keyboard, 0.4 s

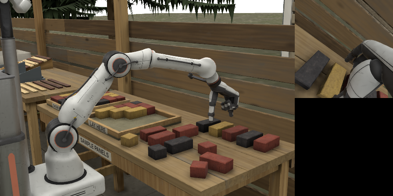R 342 540 1717, 0 100 -1, 79 1 62, 84, tips 21 -5 177, 21 138 178, 9 62 105, -14 57 94, -31 55 85. Base. Camera 630, -1 25 97, 100 3 0

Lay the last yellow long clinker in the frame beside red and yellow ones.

> f35 x1
